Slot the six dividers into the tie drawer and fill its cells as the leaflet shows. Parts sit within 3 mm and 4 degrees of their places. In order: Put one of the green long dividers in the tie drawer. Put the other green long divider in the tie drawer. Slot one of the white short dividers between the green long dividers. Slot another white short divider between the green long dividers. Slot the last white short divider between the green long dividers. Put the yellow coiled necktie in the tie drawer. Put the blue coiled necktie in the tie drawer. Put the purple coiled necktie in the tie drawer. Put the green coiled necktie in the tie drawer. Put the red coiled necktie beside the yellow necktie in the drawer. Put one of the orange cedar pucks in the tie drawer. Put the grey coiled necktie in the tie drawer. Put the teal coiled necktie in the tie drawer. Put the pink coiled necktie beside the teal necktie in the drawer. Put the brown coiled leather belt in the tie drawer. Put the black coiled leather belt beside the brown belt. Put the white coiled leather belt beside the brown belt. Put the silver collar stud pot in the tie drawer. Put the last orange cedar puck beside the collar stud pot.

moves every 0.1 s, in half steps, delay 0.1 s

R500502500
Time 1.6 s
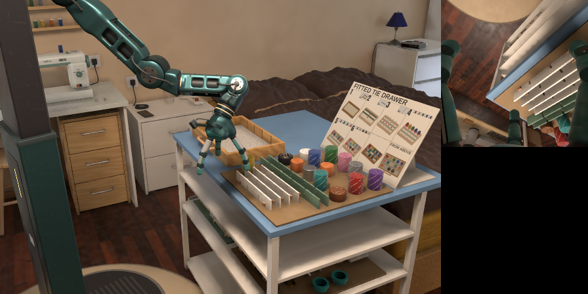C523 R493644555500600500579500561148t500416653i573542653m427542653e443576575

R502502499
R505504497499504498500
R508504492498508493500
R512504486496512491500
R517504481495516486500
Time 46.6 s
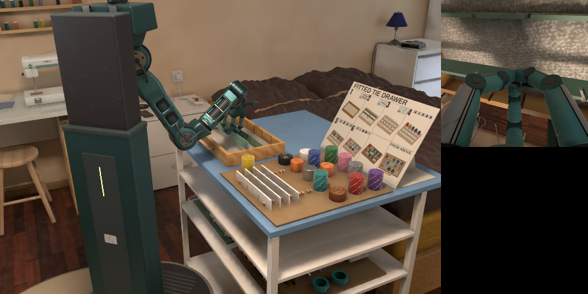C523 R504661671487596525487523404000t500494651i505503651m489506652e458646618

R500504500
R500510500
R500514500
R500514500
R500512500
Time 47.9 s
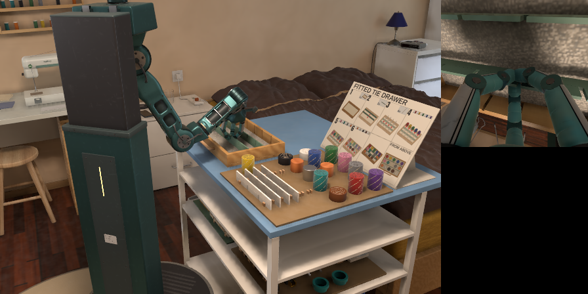C523 R504668671487596525487523404000t500494651i505503651m489506652e456647617

R500514500
R500514500
R500510500
hold
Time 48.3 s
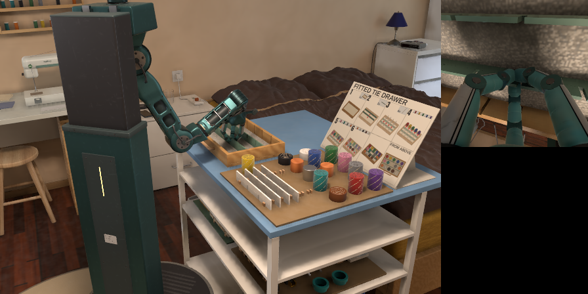C523 R504670671487596525487523404000t500494651i505503651m489506652e455648616

hold
Rt500524482i468482470m534480471
Rt500514489i479488482m524486482
Rt500498498i498499496m506496495
Rt500488502i510506501m496503500
Ri511507502m495503501
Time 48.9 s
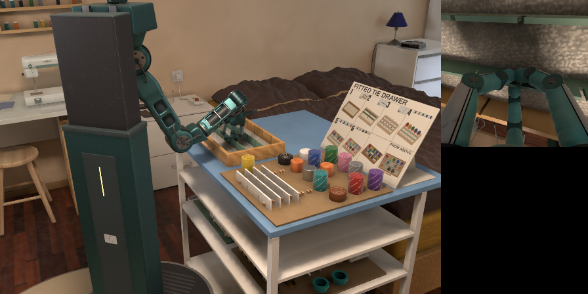C523 R504670671487596525487523404006t500490650i508504650m488507651e455648616

Rt500490502i512507502m495503501
Rt500497501i505503501m497502501
Ri501500500
R500494500m501500500
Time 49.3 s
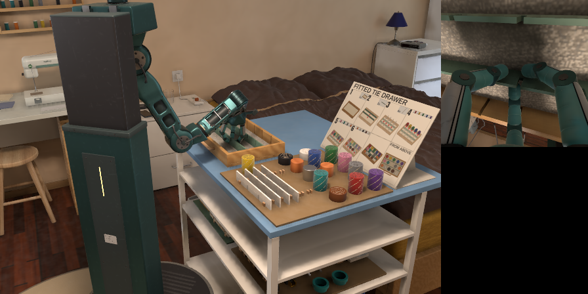C523 R504670671487596525487523404023t500481653i518510652m484509652e454648616

R500468500
R511446490498504500500
R534446463496514499500
R555460435494526499500
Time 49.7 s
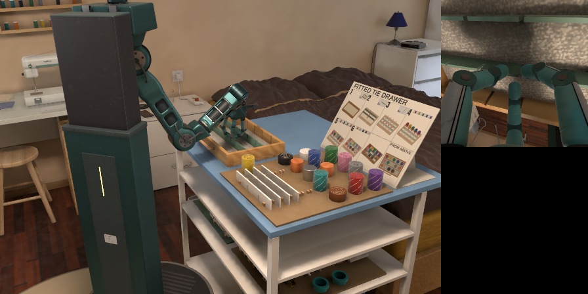C523 R508661668488596524483522404021t500481653i516510652m484509652e459646617

R566478413492532498500
R570492400490534498500
R565500392490534498500
R557502390490532498500
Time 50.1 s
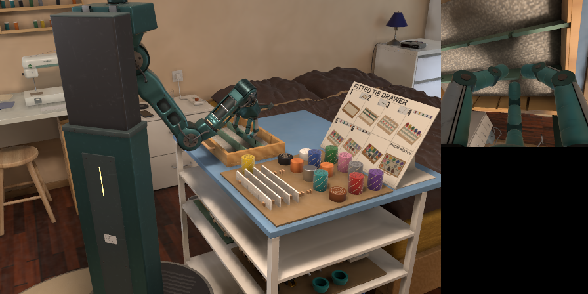C523 R521658650495598521463518409021t500481653i516510652m484509652e464644612

R550502387490532500500
R543502383490532500500
R535502381488532499500
R529502379488532499500
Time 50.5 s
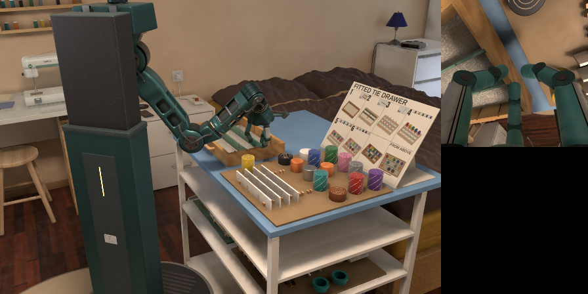C523 R532658622500599514439511421021t500481653i516510652m484509652e468642601

R521502378490534500500
R514504376489534502500
R505504376489534502500
R501506379489534503500
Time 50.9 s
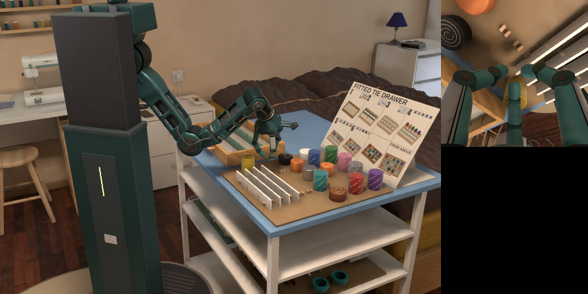C523 R535658594502600507421506438021t500481653i516510652m484509652e468641592

R494510388491532504500
R492516404491528504500
R492526430493522502500
R494530457496514501500
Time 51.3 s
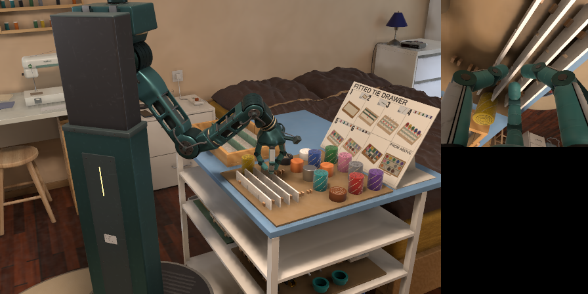C523 R534660575500600502411501455021t500481653i516510652m484509652e468641586

R496520483
R499506498498502500500
R500502502
hold
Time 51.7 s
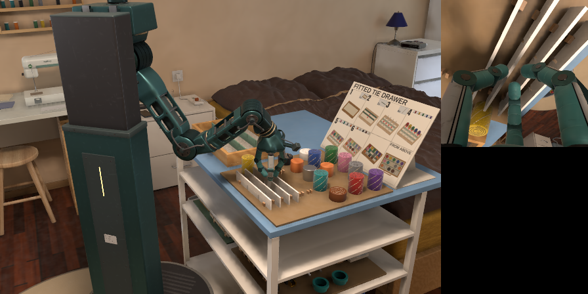C523 R534663571500600500409500459021t500481653i516510652m484509652e466641585

hold
R500514500
R502524500
R502530500
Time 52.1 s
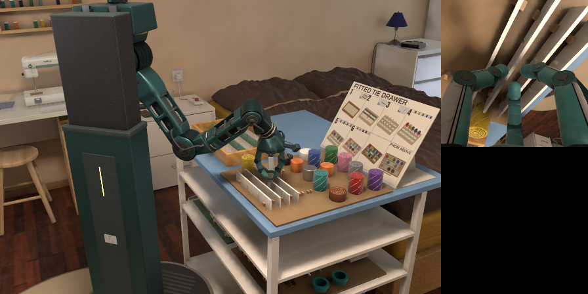C523 R534666571499600500409500459021t500481653i516510652m484509652e465642585

R502530500
R500524500
R500514500
R500508500
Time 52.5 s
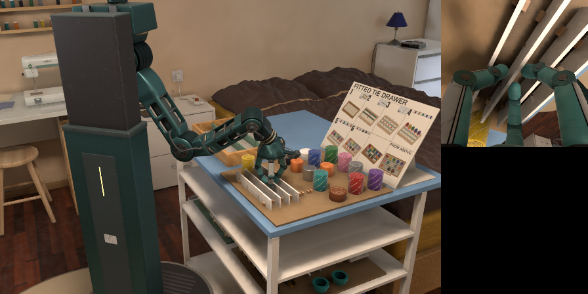C523 R534670571499600500409500459021t500481653i516510652m484509652e463643586

hold
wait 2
Rt500506499i496498500m504498500
hold
Rt500505500i496498500m504498500
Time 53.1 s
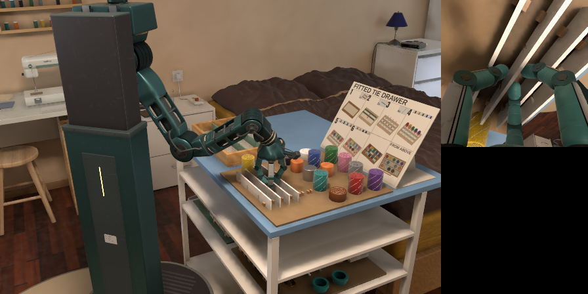C523 R534670571500600500409500459019t500483653i516509652m485509652e463643586

Rt500504500i496498500m504497500
Rt500499500i496498500m505497500
Ri496498500m505497500
Ri501500500m506497499
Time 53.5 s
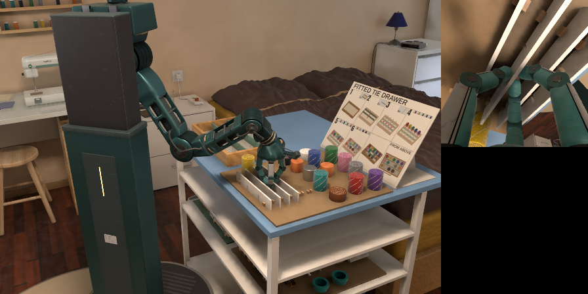C523 R534670571500600500409500459010t500487653i512507653m489506653e463643586

Rt500501500i499500500
Rt500512494i486492491m515492490
Rt500523487i473484480m526485478
Rt500530480i467481470m533481467
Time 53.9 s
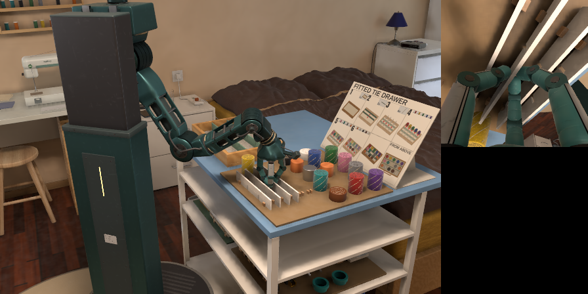C523 R534670571500600500409500459002t500487652i507504651m494503652e463643586

Ri470483472
R500486500i470483472
R502458500m532482469
R505428503499498498500
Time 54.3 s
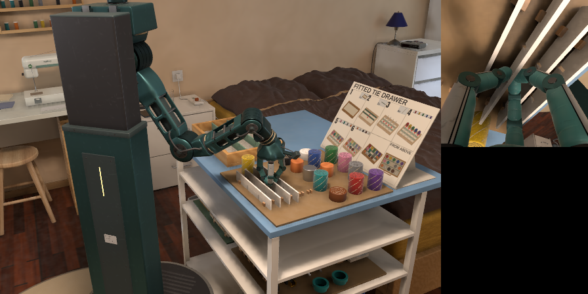C523 R534669571500600500409500459000t500488652i505503650m495503651e463643586

R512406509497494495500
R519404533496484491500
R522420571495470486500
R513446606496460485500
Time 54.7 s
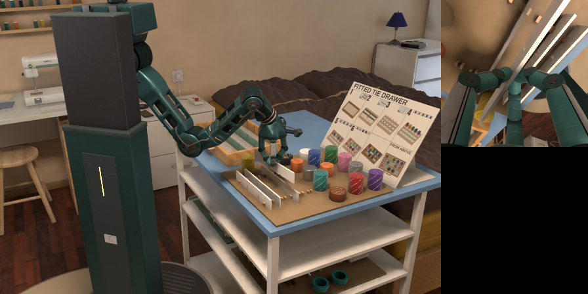C523 R536651574504600498411503454000t500488652i505503650m495503651e471638585

R497472623497456487500
R484490628497456489500
R475498628498458491500
R471500629501458494500
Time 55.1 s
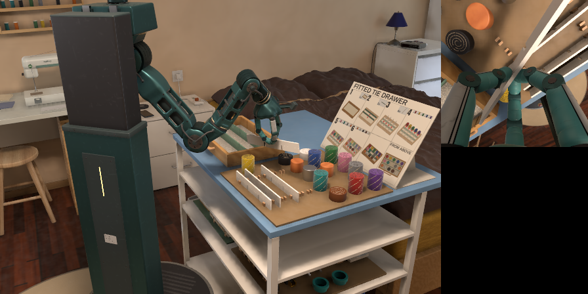C523 R537642599515599498431509428000t500488651i505503650m495503651e473638595

R469502628503460497500
R467502626502460499500
R467504626502460500500
R471502627500462502500
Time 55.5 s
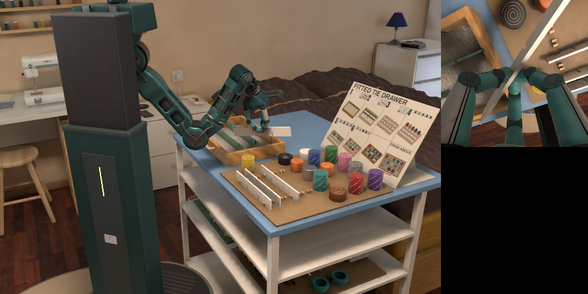C523 R529642630518598504459511409000t500488651i505503650m495503651e470641609

R473502627501462502500
R471504627501462502500
R468506624501462504500
R462506624499462506500
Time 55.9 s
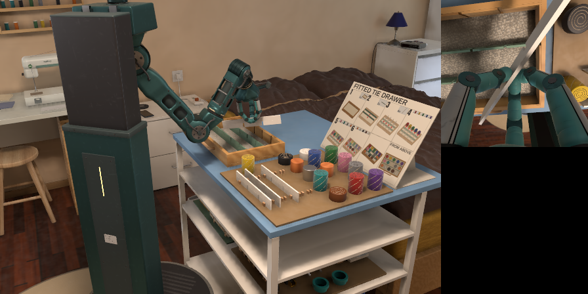C523 R523643655516598508483510402000t500488651i505503650m495503651e470639619

R458506624498462508500
R452508620498462510500
R447512617496460509500
R443518610496462509500
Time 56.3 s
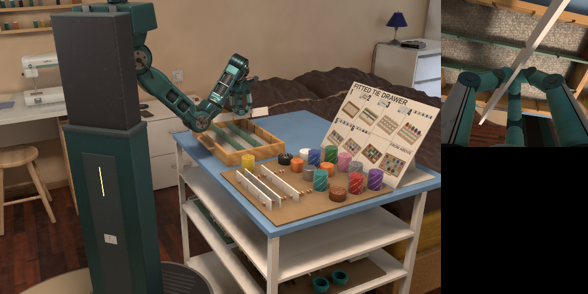C523 R514644681507599508511508401000t500488651i505503650m495503651e470634633

R441526599495464511500
R452536573496470509500
R467542541496482507500
R483534519497492503500
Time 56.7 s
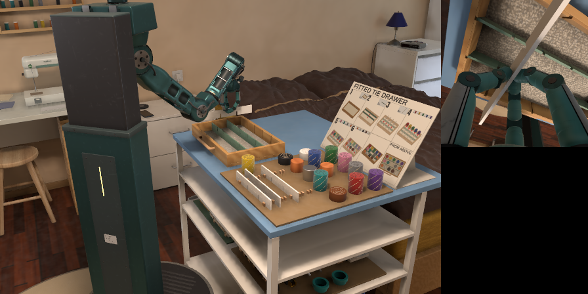C523 R502649702498600504536505407000t500488651i505503650m495503651e468629645

R495518503
hold
R500502500502500500500
hold
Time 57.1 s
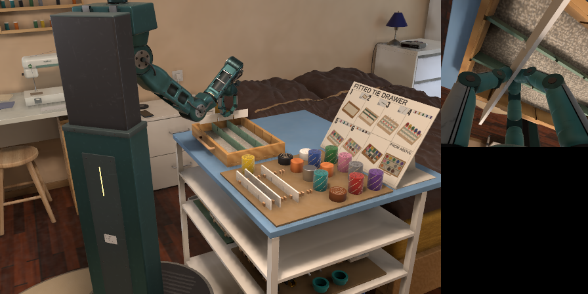C523 R499653704497600503540504408000t500488651i505503650m495503651e467629646

hold
R500510498496500501500
R499518498494500501500
R498520500
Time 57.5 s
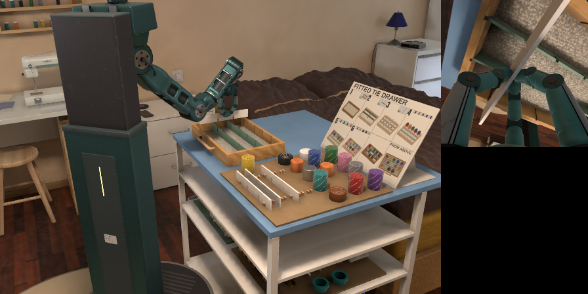C523 R499654704496600502540503408000t500488651i505503650m495503651e467629646

R500518502
R500514500
R500510500500500502500
hold
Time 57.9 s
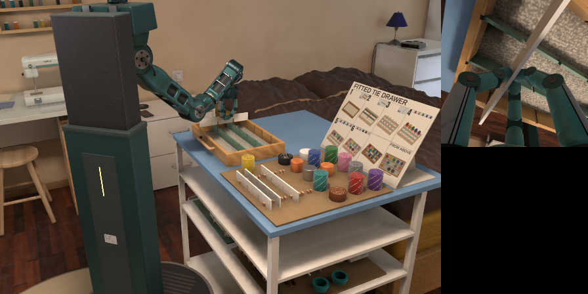C523 R499657704496600500540502408000t500488651i505503650m495503651e466630646

R501504502
R500504502500496500500
R500504502
R502506500
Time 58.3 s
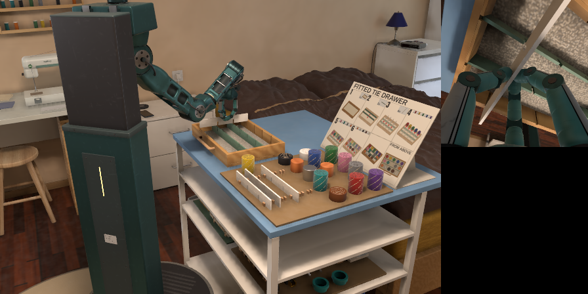C523 R499658704495600500541502409000t500488651i505503650m495503651e466629646

R502506499500500498500
R502508499501500496500
R500508500501500496500
R500506502501502496500
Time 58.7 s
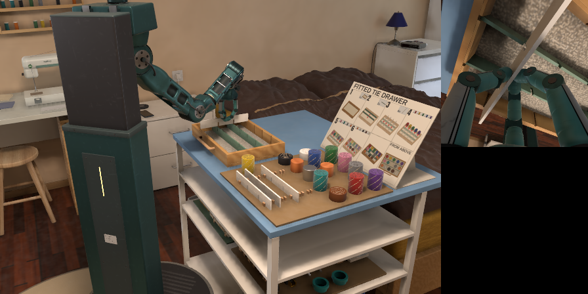C523 R500659704497600500541502409000t500488651i505503650m495503651e466630645

R500504502
R498504501
R498504501500502498500
hold
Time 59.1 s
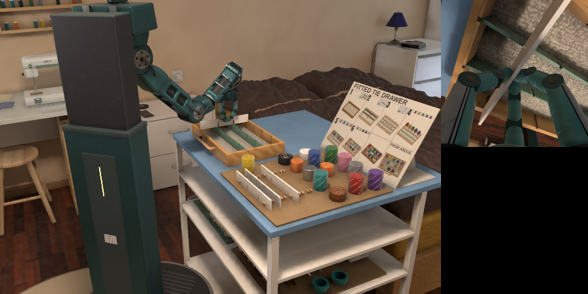C523 R499660704498600501540501409000t500488651i505503650m495503651e465631645

R498506500
R500506500502498500500
R500504500
hold
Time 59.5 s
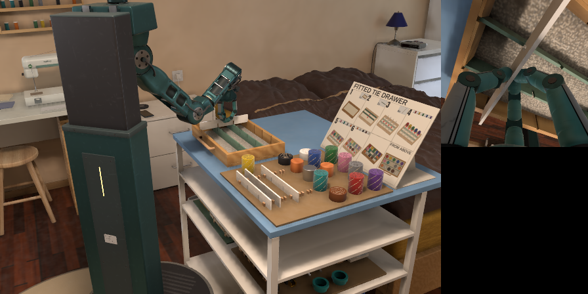C523 R499660704499600501540502408000t500488652i505503650m495503651e464631645

hold
R498506500
R500510500
R500512498
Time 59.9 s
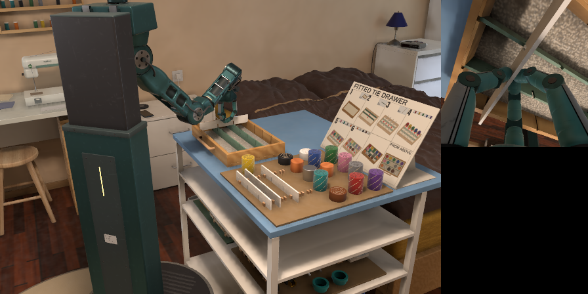C523 R499661704499600502540502409000t500488651i505503650m495503651e464632645

R502514499
R502514500
R500512500
R500512500
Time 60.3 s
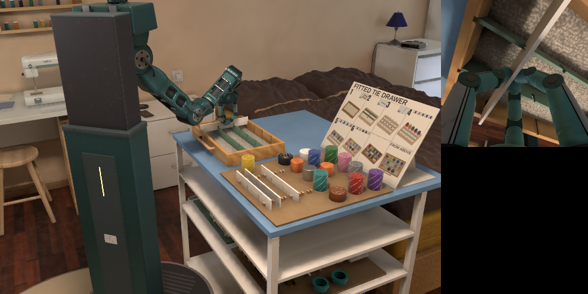C523 R499664704499600502540502409000t500488651i505503650m495503651e464633644

R500514500
R500514500
R500514500
R500514500
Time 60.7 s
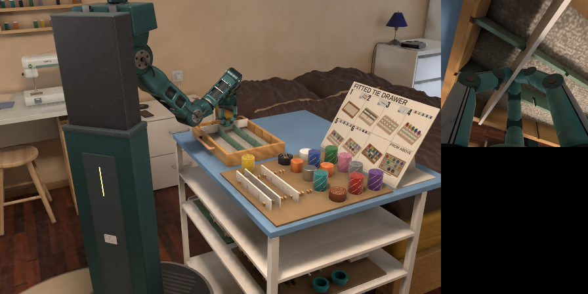C523 R499666704499600502540502409000t500488651i505503650m495503651e463633643

R500514500
R500512500
R500512500
R500514500
